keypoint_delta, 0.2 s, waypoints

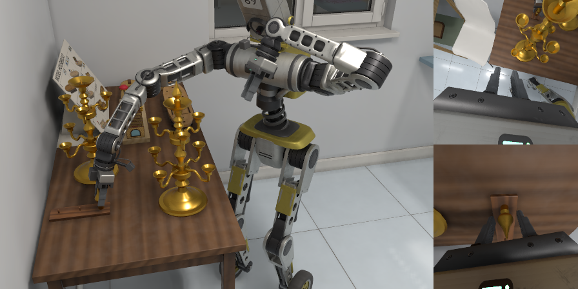R -406 909 1233, -24 97 -10, 40 0 -92, 47. L 86 536 1234, -42 88 -24, -25 15 96, 24. Base. Camera 1743, 0 50 87, 100 1 0

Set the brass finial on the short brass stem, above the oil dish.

R500500500519500457481500543 L500500500 B500500500
